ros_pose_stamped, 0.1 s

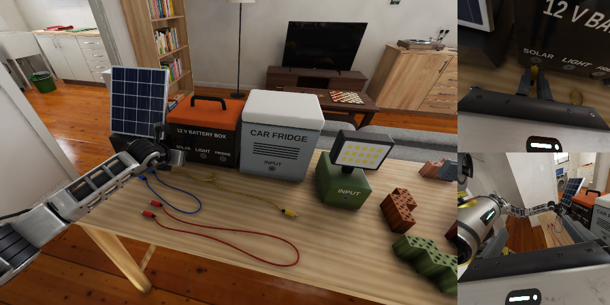R 263 -170 354, 10 99 -7, 99 -10 -5, 110. L 580 322 53, 74 1 -68, 2 -100 0, 13. Base. Camera 123 21 491, 76 20 -62, 25 -97 0
right_pose: {position: {x: 0.2628, y: -0.1701, z: 0.3541}, orientation: {x: -0.554, y: -0.477, z: -0.494, w: 0.470}}
right_gripper: {position: 0.1100}
left_pose: {position: {x: 0.5800, y: 0.3223, z: 0.0531}, orientation: {x: -0.915, y: -0.006, z: -0.402, w: 0.005}}
left_gripper: {position: 0.0135}
base: {forward: 0.0000, left: 0.0000, turn_left: 0.000}

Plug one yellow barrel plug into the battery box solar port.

left_pose: {position: {x: 0.5851, y: 0.3226, z: 0.0532}, orientation: {x: -0.917, y: -0.007, z: -0.399, w: 0.003}}
left_gripper: {position: 0.0000}
base: {forward: -0.0001, left: 0.0000, turn_left: 0.000}
